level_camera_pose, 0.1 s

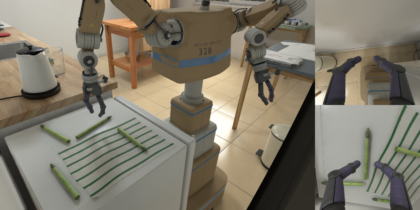R -255 482 753, 0 100 0, 84 0 -54, 33, tips 0 -25 146, 0 24 146. L 532 472 861, 32 86 -39, -77 0 -64, 29, tips 0 23 146, 0 -23 147. Base. Camera 1409, 1 51 86, 100 -2 0
R436621438500600500584500446033t500500500i500500500 L633618465532586461423500436029t500500500i500500500 B500500500

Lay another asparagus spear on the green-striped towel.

R436620439500600500582500443035i500501500
